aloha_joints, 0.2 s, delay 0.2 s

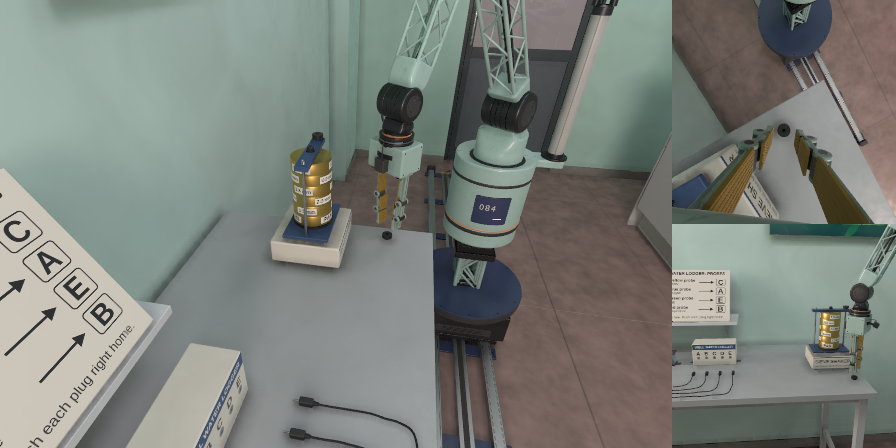R joints 38 29 126 -1 25 1, 497 -361 72, -1 0 -100, 61 79 -1, 42. Torso joints 35. Base. Camera 1485 -329 701, -82 -16 -55, -19 98 0
[0.655, 0.506, 2.205, -0.012, 0.433, 0.010, 0.24, 0.035, 0.000, 0.000, 0.000]

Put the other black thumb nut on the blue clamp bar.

[0.656, 0.532, 2.215, -0.009, 0.396, 0.010, 0.24, 0.035, 0.000, 0.000, 0.000]
